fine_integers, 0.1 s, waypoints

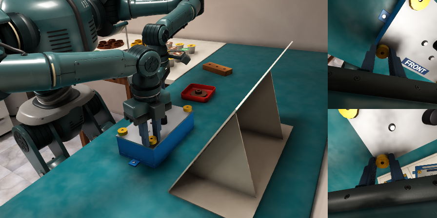R 446 -97 85, -1 0 -100, 28 96 0, 26. L 349 95 85, 0 -1 -100, 32 -95 0, 26. Base. Camera 806 -548 487, -50 72 -49, 84 54 -7
44627,-9665,8471,-4398,-30980,-44,2591,34917,9530,8506,30954,5074,-21,2552,0,0,0

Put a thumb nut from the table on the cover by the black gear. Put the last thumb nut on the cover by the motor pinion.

44649,-9677,8345,-12044,-28899,67,1825,34900,9561,8377,31297,-2866,-13,1837,6,-5,0
